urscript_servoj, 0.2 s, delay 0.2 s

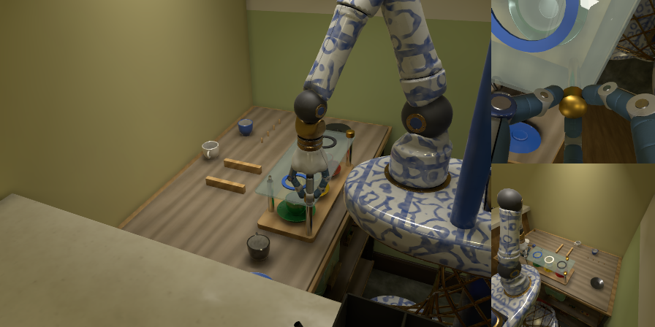R joints 17 16 55 142 -27 31 -111, 292 158 163, 0 0 -100, -99 15 0, 21, tips 0 -19 146, 16 9 145, -16 9 145. Torso joints 576. Base. Camera -21 1014 839, 42 -74 -53, -89 -46 -7
servoj([0.2977, 0.2838, 0.9673, 2.4729, -0.4630, 0.5484, -1.9384])
rq_move(218)
set_thumb([0.000, -0.019, 0.146])
set_index([0.016, 0.009, 0.145])
set_middle([-0.016, 0.009, 0.145])
set_torso([0.576])
set_base([0.000, 0.000, 0.0000])

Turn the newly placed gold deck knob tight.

servoj([0.0972, 0.2265, 0.7369, 2.4685, -0.3006, 0.5233, -1.1416])
rq_move(245)
set_thumb([0.000, -0.007, 0.140])
set_index([-0.001, 0.001, 0.136])
set_middle([0.000, 0.000, 0.136])
set_base([0.000, 0.000, -0.0001])
